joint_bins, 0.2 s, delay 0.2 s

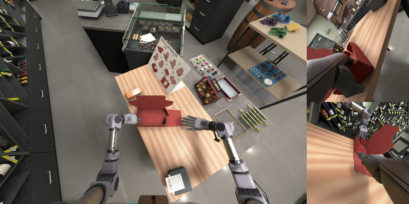R joints -11 33 104 73 -72 -69, 358 -308 927, 4 11 -99, 34 93 12, 29, tips 56 104 74, 30 143 97, 5 153 102, -20 145 97, -44 122 86. L joints -2 0 102 43 -84 -97, 420 147 920, 33 -10 -94, 4 100 -9, 35, tips 15 -28 124, 23 -78 125, 5 -78 125, -11 -40 67, -27 -38 58. Torso joints 639. Base. Head 0 66. Camera 219 0 1729, 41 0 -91, 0 -100 0

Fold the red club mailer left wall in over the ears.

128 128 128 128 128 128 79 128 128 128 128 128 128 128 128 128 128 128 128 128 128 128 128 130 127 135 129 128 94 128 128 128 128 130 128 128 128 128 128 128 124 128 128 128 128 128 128 128 128 128
